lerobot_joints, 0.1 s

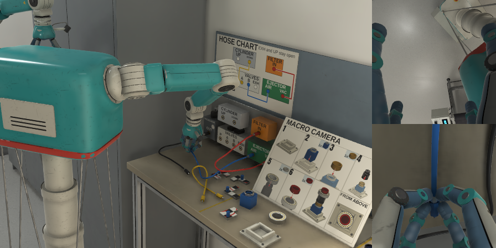R joints 71 67 -102 99 83 -43 -34, 451 -341 46, 13 11 -99, 11 99 12, 13, tips 0 -11 122, 11 0 122, 0 15 123, -14 0 123. L joints 98 62 -46 134 -51 101 11, 238 179 427, 0 0 -100, 0 -100 0, 126, tips 0 73 123, 73 0 123, 0 -73 123, -73 0 123. Torso joints 563. Camera -1181 -843 835, 88 28 -37, 32 -95 3
{"right_j1.pos": 70.9, "right_j2.pos": 67.1, "right_j3.pos": -102.1, "right_j4.pos": 98.8, "right_j5.pos": 83.1, "right_j6.pos": -43.0, "right_j7.pos": -34.2, "right_grip.pos": 10, "right_thumb_x.pos": 0.0, "right_thumb_y.pos": -11.1, "right_thumb_z.pos": 121.9, "right_index_x.pos": 11.2, "right_index_y.pos": 0.0, "right_index_z.pos": 122.2, "right_middle_x.pos": 0.0, "right_middle_y.pos": 14.8, "right_middle_z.pos": 123.2, "right_ring_x.pos": -14.0, "right_ring_y.pos": 0.0, "right_ring_z.pos": 123.3, "left_j1.pos": 98.4, "left_j2.pos": 62.4, "left_j3.pos": -46.1, "left_j4.pos": 134.1, "left_j5.pos": -51.0, "left_j6.pos": 101.4, "left_j7.pos": 11.4, "left_grip.pos": 100, "left_thumb_x.pos": 0.0, "left_thumb_y.pos": 72.7, "left_thumb_z.pos": 123.1, "left_index_x.pos": 72.8, "left_index_y.pos": 0.0, "left_index_z.pos": 123.1, "left_middle_x.pos": 0.0, "left_middle_y.pos": -72.8, "left_middle_z.pos": 123.1, "left_ring_x.pos": -72.8, "left_ring_y.pos": 0.0, "left_ring_z.pos": 123.1, "t1.pos": 563.2}

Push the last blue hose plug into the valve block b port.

{"right_j1.pos": 72.6, "right_j2.pos": 67.9, "right_j3.pos": -102.8, "right_j4.pos": 99.8, "right_j5.pos": 84.1, "right_j6.pos": -43.4, "right_j7.pos": -34.2, "right_grip.pos": 0, "right_thumb_x.pos": 0.0, "right_thumb_y.pos": -0.7, "right_thumb_z.pos": 116.3, "right_index_x.pos": -5.1, "right_index_y.pos": 0.0, "right_index_z.pos": 112.5, "right_middle_x.pos": 0.0, "right_middle_y.pos": -5.0, "right_middle_z.pos": 112.2, "right_ring_x.pos": 5.8, "right_ring_y.pos": 0.0, "right_ring_z.pos": 112.4, "left_j1.pos": 98.9, "left_j2.pos": 62.5, "left_j3.pos": -45.8, "left_j4.pos": 133.6, "left_j5.pos": -50.5, "left_j6.pos": 101.7, "left_j7.pos": 11.3, "left_grip.pos": 100, "left_thumb_x.pos": 0.0, "left_thumb_y.pos": 72.7, "left_thumb_z.pos": 123.1, "left_index_x.pos": 72.8, "left_index_y.pos": 0.0, "left_index_z.pos": 123.1, "left_middle_x.pos": 0.0, "left_middle_y.pos": -72.8, "left_middle_z.pos": 123.1, "left_ring_x.pos": -72.8, "left_ring_y.pos": 0.0, "left_ring_z.pos": 123.1, "t1.pos": 559.8}
